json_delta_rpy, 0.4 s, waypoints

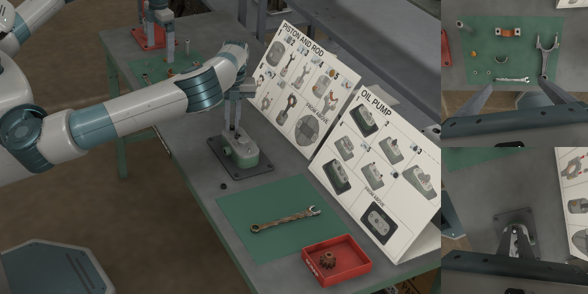R 685 -214 873, 0 0 -100, 85 -52 0, 16. L 660 197 953, 0 0 -100, 0 -100 0, 128. Base. Camera -193 -1442 1958, 45 65 -61, 84 -55 2

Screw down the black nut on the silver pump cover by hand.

{"right": {"position": {"x": -0.1, "y": -0.5, "z": 0.2}, "rotation": {"roll": 0.0, "pitch": 0.1, "yaw": -0.7}, "grip": 0.24}, "left": {"position": {"x": -0.2, "y": -0.4, "z": 0.2}, "rotation": {"roll": 0.1, "pitch": 0.1, "yaw": 0.0}}}
